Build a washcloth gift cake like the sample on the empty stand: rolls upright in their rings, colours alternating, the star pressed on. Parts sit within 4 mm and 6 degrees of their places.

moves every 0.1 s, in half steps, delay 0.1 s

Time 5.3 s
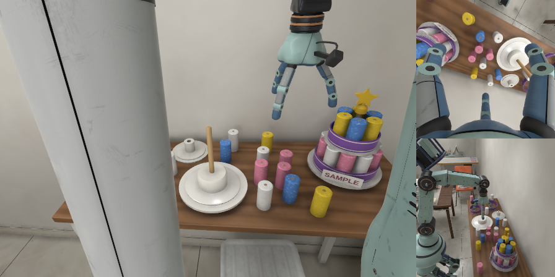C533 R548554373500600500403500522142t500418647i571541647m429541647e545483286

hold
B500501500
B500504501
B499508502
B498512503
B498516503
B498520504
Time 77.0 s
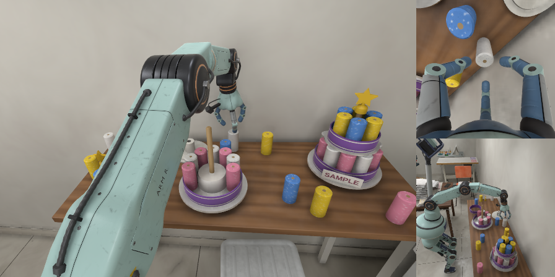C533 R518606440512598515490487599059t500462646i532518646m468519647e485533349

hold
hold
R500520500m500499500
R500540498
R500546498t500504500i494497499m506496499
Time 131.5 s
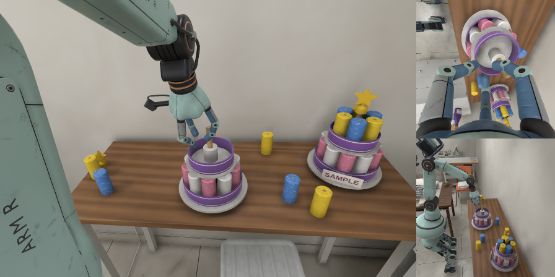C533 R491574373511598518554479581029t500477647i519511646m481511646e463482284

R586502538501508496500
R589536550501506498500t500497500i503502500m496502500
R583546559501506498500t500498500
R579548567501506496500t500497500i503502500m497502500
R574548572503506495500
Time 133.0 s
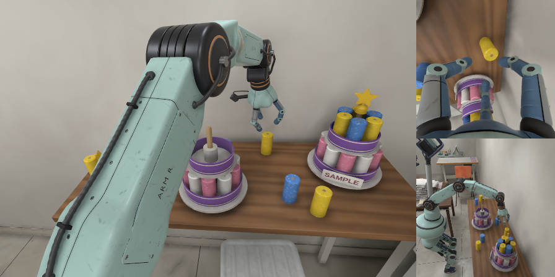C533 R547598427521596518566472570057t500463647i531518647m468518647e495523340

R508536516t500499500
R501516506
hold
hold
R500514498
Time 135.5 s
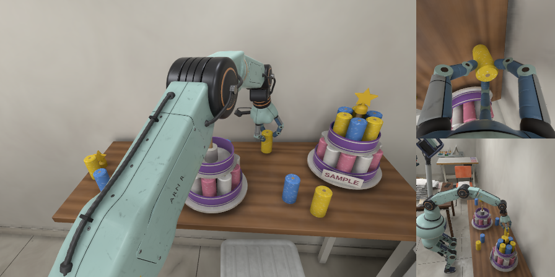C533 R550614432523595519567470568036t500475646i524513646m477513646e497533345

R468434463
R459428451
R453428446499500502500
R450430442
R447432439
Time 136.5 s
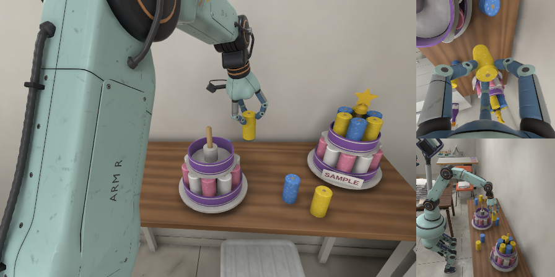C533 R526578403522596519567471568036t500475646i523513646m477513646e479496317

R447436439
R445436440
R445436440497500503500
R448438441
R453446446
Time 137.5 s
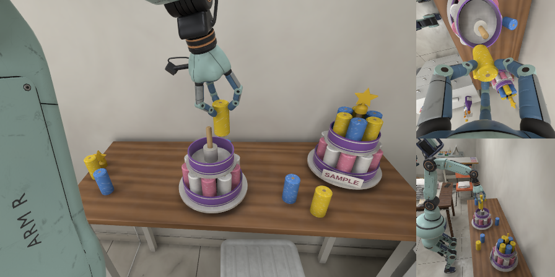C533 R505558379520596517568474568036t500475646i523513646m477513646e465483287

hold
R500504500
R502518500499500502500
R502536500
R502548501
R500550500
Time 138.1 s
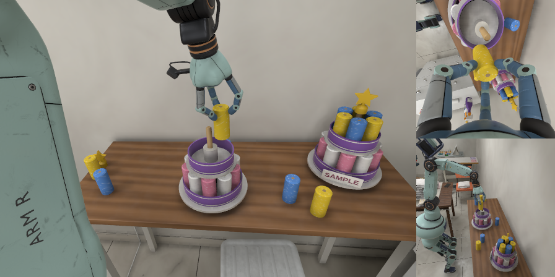C533 R505562379519597516569475568036t500475646i523513646m477513646e465483289

R500552500
R500550500
R500546500
R500542500
R500538500
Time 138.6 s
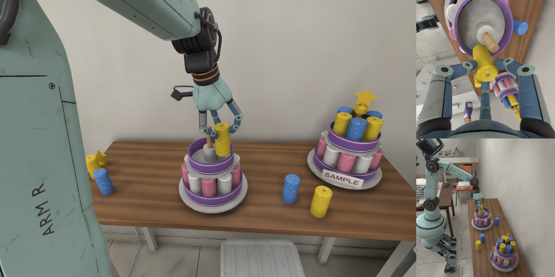C533 R505576379519597516568475568036t500475646i523513646m477513646e467484292

R500534500
R498526499
R498518499
R500508500
hold
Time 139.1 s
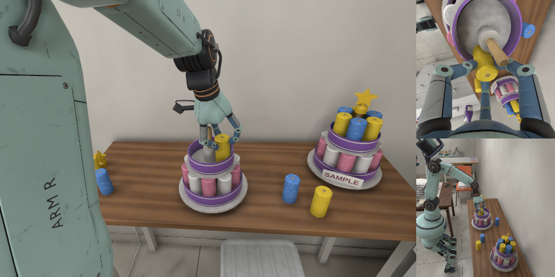C533 R505583379519597516568475569036t500475646i523513646m477513646e467485295

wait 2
Rt500507497i490496496m510495496
R500502500t500501500i499500500m501500500
Rt500498500i502501500m498501500
Rt500496500i503502500m497502500
Ri502501500
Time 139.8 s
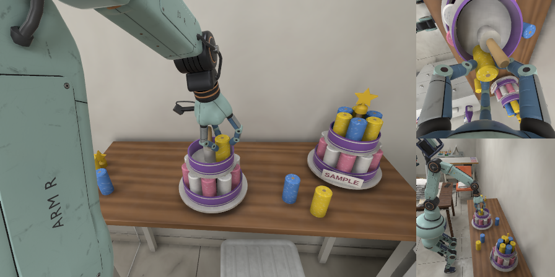C533 R505584379519597517568475569039t500474646i525514646m475514646e468485295

R500500500
Rt500498500
Rt500498500i501501500m499501500
R500490500t500498501m499501501
R500474500
R500460500
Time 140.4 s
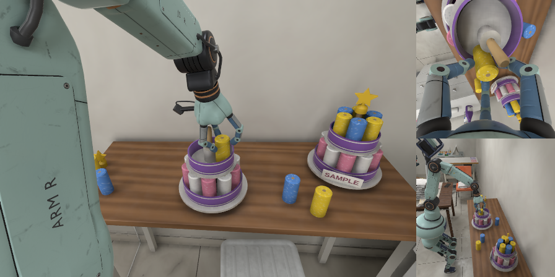C533 R505583379519597516568475569047t500469646i527516646m473516646e467485295

R500452500t500499500
R500450500
R500448502498500500500
R516460514494502501500t500499500i502501501m499501500
R540482535488506503500
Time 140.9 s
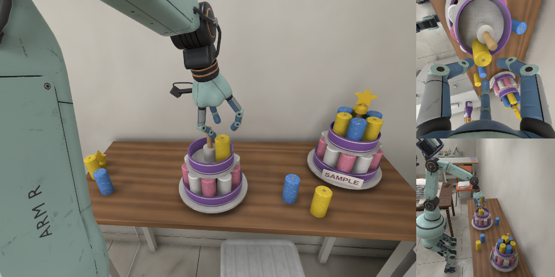C533 R505571379519597516568475569048t500467647i528516646m472516647e466483291

R550512558486508503500t500498500m498501500
R542540570486508503500
R526556576488506503500t500498500i501501500
R509562582488506503500
R496562583488506503500t500499500i502501500m499501500
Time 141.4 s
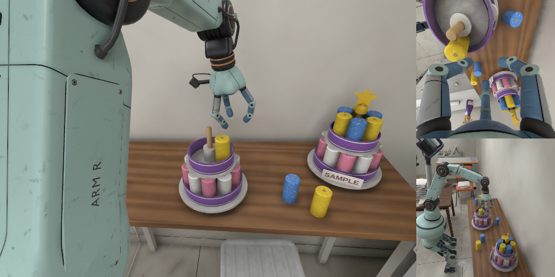C533 R515575394516599504573486567053t500465647i529517647m470517647e475493313

R490562583488506503500t500499500
R486560582490506502500t500499500i502501500m498501500
R482562583490508501500t500499500
R481566571490506501500t500498500m498501500
R486574551490506502500t500499500
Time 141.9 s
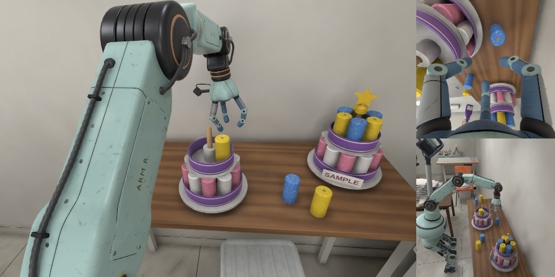C533 R512592416513599491578495563057t500464647i532518647m469518647e480516339

R491568529492506502500
R497550513496504501500
R499528504
R500512500500500500500
hold
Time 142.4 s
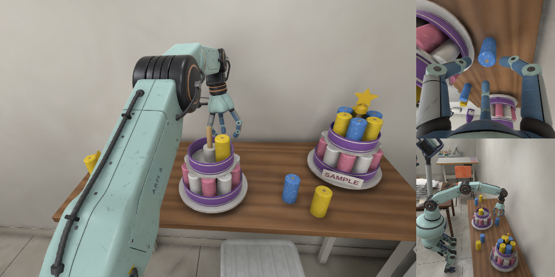C533 R509607423511598484580501559059t500463647i532518647m467519647e482533350

hold
R500520500
R498538499t500501499i498499499m502499499
R498546499t500502500i499499500m502499500
R498540500t500501500
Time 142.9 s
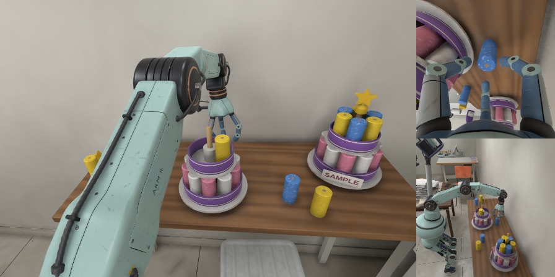C533 R509611423511598484580501560058t500463647i532518647m468519647e481534351

R500524500
R500506500
hold
Rt500506500i494497500m506497500
Rt500512500i489494500m511494500
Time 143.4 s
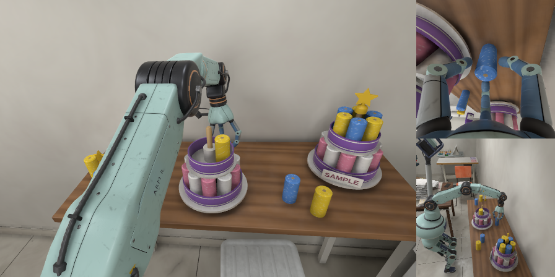C533 R509616423511598484580501560055t500464647i531518647m469518647e482535351

Rt500512500i489494500m511494500
Rt500503500i497499499m502498499
Rt500504498i493496496m507496496
Rt500510495i485491492m515491492
R500498500t500516493i479488489m521488489
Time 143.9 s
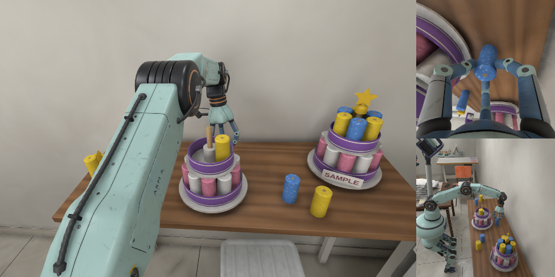C533 R509616423511598484580501560038t500473647i523514646m477513646e482535351

R500480500500502500500i480489490m520489490
R500458500500504500500m519489491
R500432494500510500500
R499416488500516500500
R499404480500520502500
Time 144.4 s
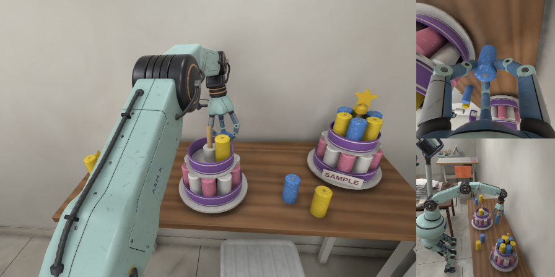C533 R509605422510598484583500555036t500474646i523513646m478513646e481532350

R499404471499520502500
R497404464498520500500
R495408456498522500500
R495412450498522500500
R496414443498520500500
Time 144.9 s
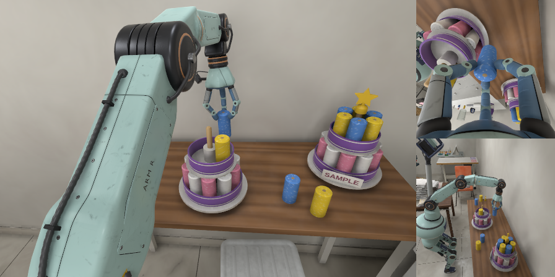C533 R508580413506598482593501538036t500474646i523513646m478513646e481519342

R497416439498520500500
R496420435498520500500
R494426436498520500500
R494436437498520500500
R496470453496516501500i481488491
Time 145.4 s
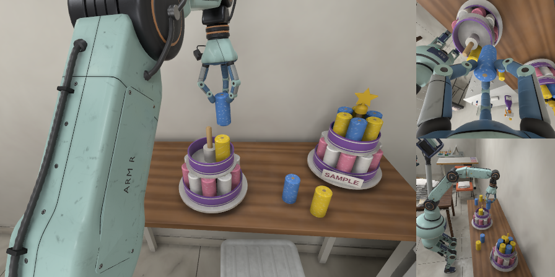C533 R507558396502598481598501520036t500474646i523513646m478513646e479503327

R499504473496514501500
R499514490
hold
hold
hold
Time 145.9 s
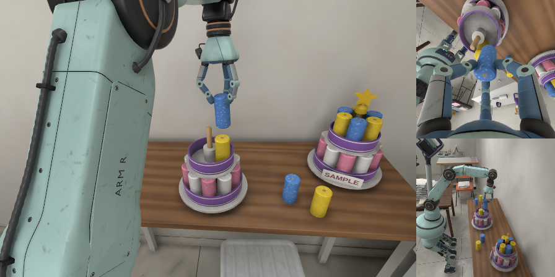C533 R506558390500598479599502512036t500474646i523513646m478513646e478499322

R501518504501496506500
R502536508504492509500
R501548506503494505500
R500552502
R498552500
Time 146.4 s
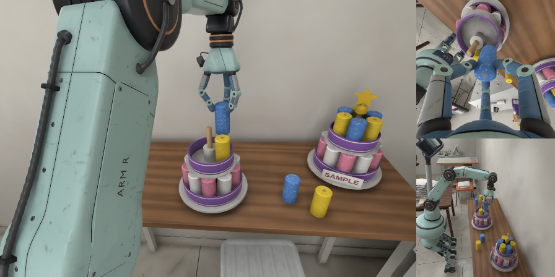C533 R506566392497598481599506516036t500474646i523513646m478513646e478499322

R500552500
R501548498
R501544498500504500500
R501538498500506500500
R501532498500506500500
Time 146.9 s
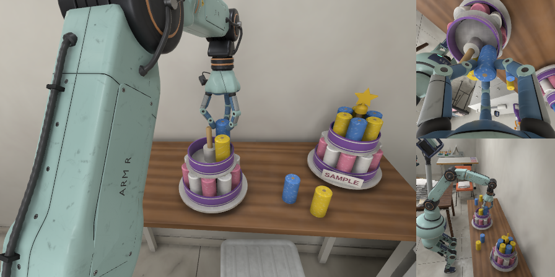C533 R507578391497598481599506514036t500474646i523513646m478513646e479501324

R500526498
R500520500t500515493m518489492
R500510500
hold
hold
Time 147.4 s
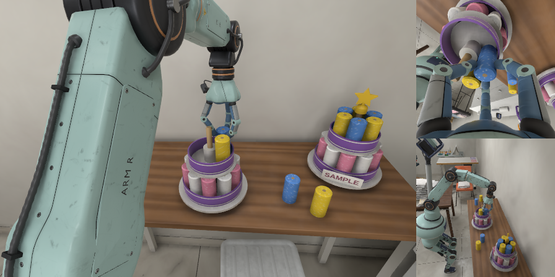C533 R507584391497598481599506512036t500474646i523513646m478513646e479501324

Rt500508497i490494496m509494496
Rt500500501i499500500m501500500
Rt500498500i502501500m498501500
Rt500497500i503502500m497502500
hold
Rm499501500
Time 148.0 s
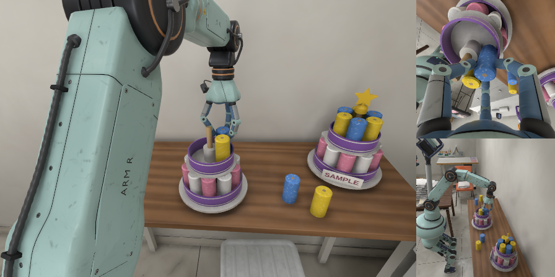C533 R507584391497598481599506512041t500471646i525514646m475514646e479501324

Ri502501500m499501500
Rt500499500m499501500
R500490500m498501500
R500474500t500499500
R500460500
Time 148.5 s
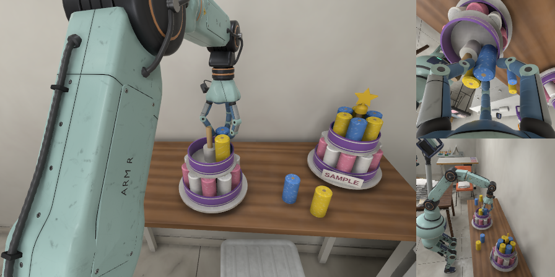C533 R507583391496598481599506512046t500469646i527515646m473516646e479501324

R500452500t500499500
R504450499500498500500i501501500
R511454495500494500500
R533474485499486502500t500498500m499501500
R561500470497476503500
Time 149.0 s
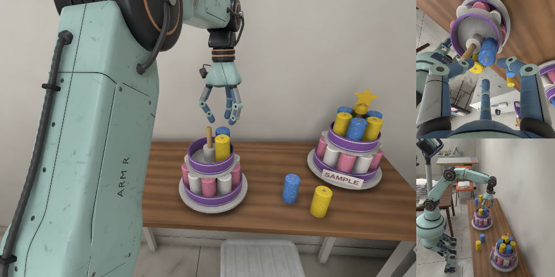C533 R508571390497598481599506514048t500468646i528516646m472516646e479499322

R579524461496470501500i501501500m498501500
R585536460496470501500
R585540460497472503500t500499500i502501500
R584544458497472503500
R582544458496474501500t500498500m499501500
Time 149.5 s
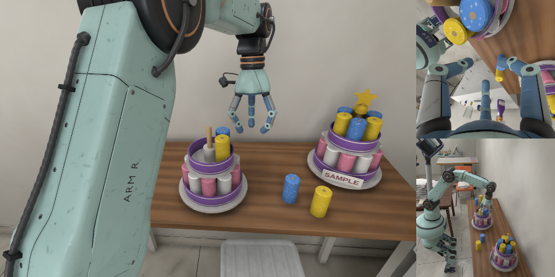C533 R528577381499597478592509538052t500466646i529517646m470517646e486500321

R580544459496474501500
R581546461496474501500i501501500m498501500
R581546461496474501500
R583546460496476501500t500499500i502501500
R583546460497476503500
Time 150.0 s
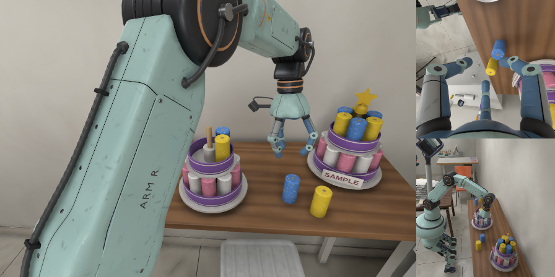C533 R550589370503597474580513559056t500464646i531518646m469518646e496505321

R577546462497474503500t500498500m499501500
R572550465496474501500
R555548472496480501500
R531542484496484501500
R511530495498490500500
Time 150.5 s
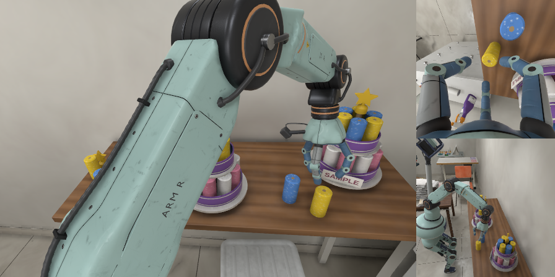C533 R569601361506596472565518574059t500462646i532519646m468519646e507512322

hold
hold
hold
hold
R500514498
